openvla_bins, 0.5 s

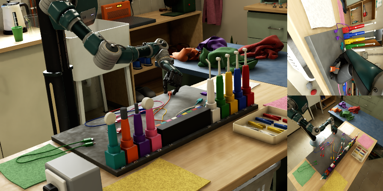R 119 -18 2014, -23 96 -17, 81 9 -57, 15, tips 14 25 124, 15 67 125, 7 43 69, -10 41 63, -21 39 57. Base. Camera 710, -8 -94 -34

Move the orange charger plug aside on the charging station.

128 120 125 128 128 128 45 129 128 129 128 128 128 128 128 130 128 128 129 128 128 129 128 128 128
